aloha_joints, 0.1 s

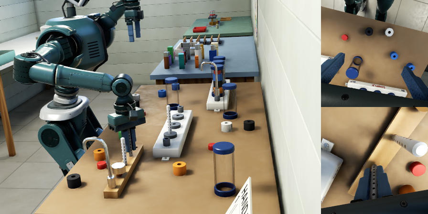R joints 102 87 -115 96 -91 76 53, 379 -512 54, 2 1 -100, -70 -71 -2, 11. L joints 134 39 -92 126 -48 91 -93, 267 109 317, 0 0 -100, 0 100 0, 110. Torso joints 416. Base. Camera 753 -1750 588, -20 93 -30, 98 18 -8
[2.337, 0.678, -1.609, 2.192, -0.830, 1.586, -1.631, 1.00, 1.779, 1.525, -2.005, 1.679, -1.581, 1.328, 0.934, 0.10, 0.416, 0.000, 0.000, 0.000]

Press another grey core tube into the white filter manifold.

[2.336, 0.680, -1.610, 2.192, -0.831, 1.586, -1.634, 1.00, 1.808, 1.507, -1.952, 1.722, -1.573, 1.411, 0.994, 0.00, 0.416, 0.000, 0.000, 0.000]
